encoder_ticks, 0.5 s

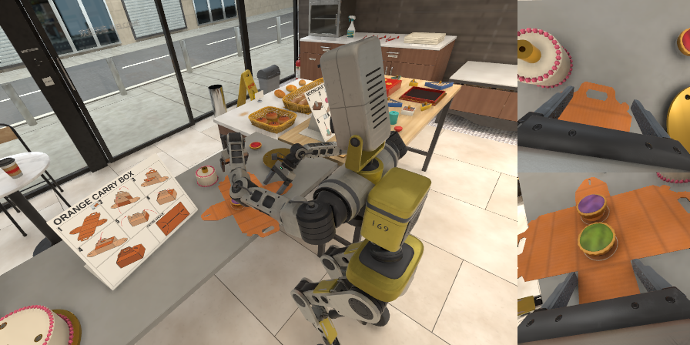R joints 49 38 -61 111 -113 56 -9, 442 -12 16, 25 66 -71, 94 -35 0, 99. L joints 76 2 -58 48 -130 77 19, 658 17 70, 41 -15 -90, -35 -94 0, 103. Torso joints 318. Base. Camera -196 607 781, 60 -53 -60, -71 -70 -10
2605,2483,1349,3310,766,2686,1943,99,2909,2067,1382,2596,564,2928,2259,103,318,0,0,2048

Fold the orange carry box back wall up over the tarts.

2587,2508,1349,3370,738,2692,1983,94,2877,2066,1368,2585,554,2888,2259,103,318,0,0,2048
